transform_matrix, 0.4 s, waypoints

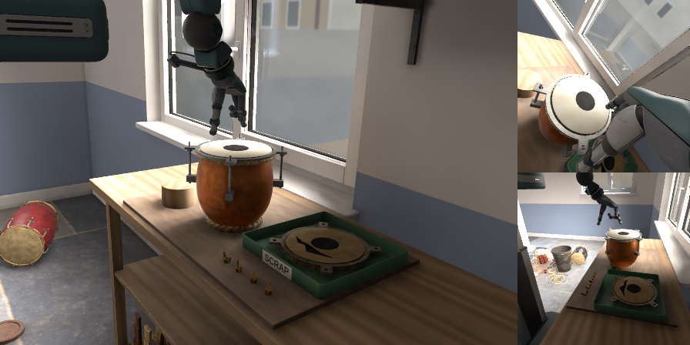R 482 186 1074, 0 0 -100, 93 37 0, 70, tips 15 -11 123, 16 106 124, 6 43 75. Camera -34 -671 1274, 55 78 -30, 82 -57 4
matrix: -0.373 0.928 -0.003 0.482 0.928 0.373 -0.001 0.186 0.000 -0.003 -1.000 1.074; gripper: 0.070; thumb: 0.015 -0.011 0.123; index: 0.016 0.106 0.124; middle: 0.006 0.043 0.075

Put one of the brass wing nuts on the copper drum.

matrix: -0.280 0.960 -0.002 0.455 0.960 0.280 -0.003 0.132 -0.002 -0.003 -1.000 1.059; gripper: 0.048; thumb: 0.015 0.006 0.121; index: 0.015 0.091 0.124; middle: 0.007 0.044 0.074
